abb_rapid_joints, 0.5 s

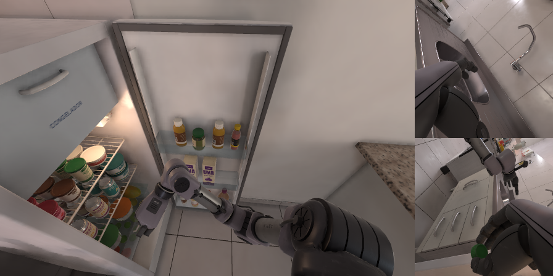R joints 12 14 126 65 -100 -73, 462 -163 912, 43 22 -87, -19 97 16, 21, tips 15 28 124, 22 64 125, 5 64 125, -12 43 55, -28 40 50. L joints -4 2 108 -66 -46 151, 524 373 970, 99 7 -11, 7 -100 0, 96, tips 15 38 106, 29 -133 105, 5 -133 105, -19 -133 101, -45 -125 81. Torso joints 479. Base. Camera 194 -75 1517, 30 -65 -70, -91 -41 0
T_ROB_R: MoveAbsJ [11.9,14.0,125.6,65.3,-99.7,-73.3], vmax, fine, tool0;
T_ROB_R: g_MoveTo 20.5;
T_ROB_R: Set_thumb [15.4,28.4,123.9];
T_ROB_R: Set_index [22.0,63.9,125.2];
T_ROB_R: Set_middle [5.0,63.9,124.8];
T_ROB_R: Set_ring [-11.8,42.7,55.4];
T_ROB_R: Set_little [-27.8,40.3,50.5];
T_ROB_L: MoveAbsJ [-4.5,2.0,108.3,-66.3,-45.7,151.2], vmax, fine, tool0;
T_ROB_L: g_MoveTo 96.0;
T_ROB_L: Set_thumb [14.8,37.8,106.5];
T_ROB_L: Set_index [29.1,-132.6,104.6];
T_ROB_L: Set_middle [5.0,-133.5,105.2];
T_ROB_L: Set_ring [-19.0,-133.4,101.4];
T_ROB_L: Set_little [-45.0,-125.2,81.3];
Set_torso [479.3];
Set_base [0.0,0.0,0.0];

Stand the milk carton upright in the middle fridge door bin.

T_ROB_R: MoveAbsJ [12.0,13.3,125.6,64.6,-100.2,-73.4], vmax, fine, tool0;
T_ROB_R: g_MoveTo 5.4;
T_ROB_R: Set_thumb [15.9,37.8,121.7];
T_ROB_R: Set_index [22.0,59.9,124.2];
T_ROB_R: Set_middle [5.0,59.0,122.7];
T_ROB_R: Set_ring [-11.5,41.8,56.0];
T_ROB_R: Set_little [-27.4,39.7,50.9];
T_ROB_L: MoveAbsJ [-4.6,2.5,108.5,-65.6,-45.7,151.0], vmax, fine, tool0;
T_ROB_L: Set_thumb [14.8,37.7,106.9];
T_ROB_L: Set_index [28.7,-132.6,104.6];
T_ROB_L: Set_middle [5.0,-133.5,104.9];
T_ROB_L: Set_ring [-19.4,-133.3,101.4];
T_ROB_L: Set_little [-45.2,-125.0,80.9];
Set_base [0.3,-32.2,-5.4];
